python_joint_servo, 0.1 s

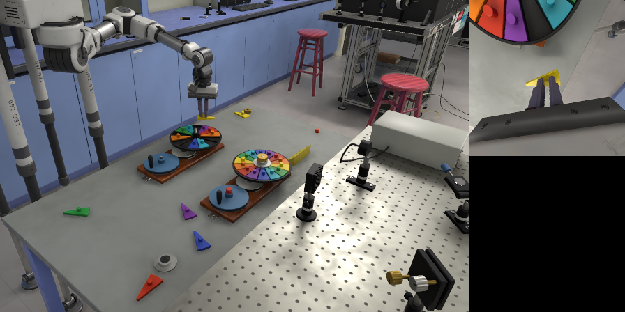R joints -107 97 103 114 -91 -75 65, 519 354 78, 0 1 -100, -94 -33 -1, 10. Torso joints 636. Base. Camera 1212 -791 693, -37 77 -52, 89 45 2
arm.servo_j([-1.870, 1.690, 1.796, 1.988, -1.581, -1.314, 1.130])
arm.gripper.move(0.010)
torso.move(0.636)
base.move(0.000, 0.000, 0.000)

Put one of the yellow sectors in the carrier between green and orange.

arm.servo_j([-1.868, 1.723, 1.754, 2.146, -1.602, -1.333, 1.005])
arm.gripper.move(0.007)
torso.move(0.637)
